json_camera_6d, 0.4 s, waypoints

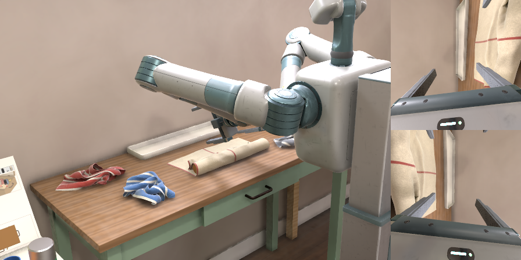R 175 -62 1897, -65 13 75, -17 -99 2, 128. L 29 -19 1788, -52 14 84, 41 91 11, 128. Base. Camera 1622, -4 -94 -34
{"right": {"position": [0.175, -0.062, 1.897], "rotation": [-0.742, 0.113, -0.661, -0.171, -0.985, 0.024], "gripper": 0.128}, "left": {"position": [0.029, -0.019, 1.788], "rotation": [0.748, -0.399, 0.530, 0.408, 0.907, 0.107], "gripper": 0.128}, "base": [0.000, 0.000, 0.000]}

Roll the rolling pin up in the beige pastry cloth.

{"right": {"position": [0.173, -0.057, 1.897], "rotation": [-0.708, 0.140, -0.692, -0.170, -0.985, -0.026], "gripper": 0.128}, "left": {"position": [0.031, -0.014, 1.793], "rotation": [0.791, -0.369, 0.488, 0.359, 0.926, 0.120], "gripper": 0.128}, "base": [0.000, 0.000, 0.000]}
